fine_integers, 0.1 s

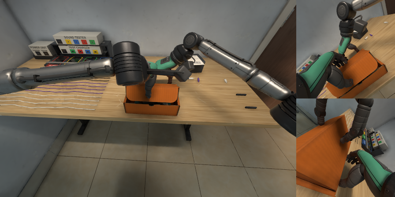R 634 -55 858, 13 -2 -99, 13 99 0, 68, tips 15 5 124, 20 89 125, 4 89 125, -13 89 122, -28 91 109. L 526 -9 924, 22 -6 -97, -95 19 -23, 55, tips 15 -11 125, 21 -80 126, 4 -80 126, -13 -81 122, -27 -83 109. Base. Head 0 31. Camera 195 0 1196, 71 0 -71, 0 -100 0
63406,-5451,85799,1925,30030,-184,6846,1484,511,12431,2042,8855,12525,397,8858,12530,-1269,8945,12187,-2778,9055,10879,52561,-915,92359,-18918,23184,-2773,5452,1517,-1083,12454,2122,-8025,12555,369,-8045,12557,-1256,-8124,12182,-2730,-8291,10910,0,0,0,16,5415

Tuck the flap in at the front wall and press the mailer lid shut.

63370,-5431,85669,1875,30050,-224,6853,1527,481,12432,2125,8828,12536,400,8876,12531,-1266,8963,12186,-2775,9058,10901,53908,-927,90934,-18800,23108,-2884,4150,1483,-1377,12454,2127,-8078,12577,379,-8114,12515,-1247,-8091,12128,-2695,-8264,10877,2,3,2,18,5419
